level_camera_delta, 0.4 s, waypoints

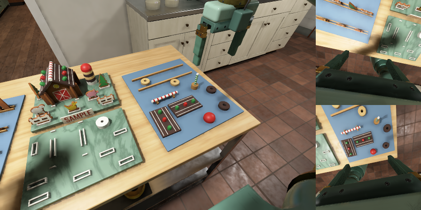R 155 199 362, 0 100 1, 91 0 42, 110. L -431 205 62, -1 100 -1, 91 1 43, 110. Base. Head -25 48. Camera 457, 0 74 67, 100 0 0

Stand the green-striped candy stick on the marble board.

R503527542500500500465 L500500500501500499500 B500500500
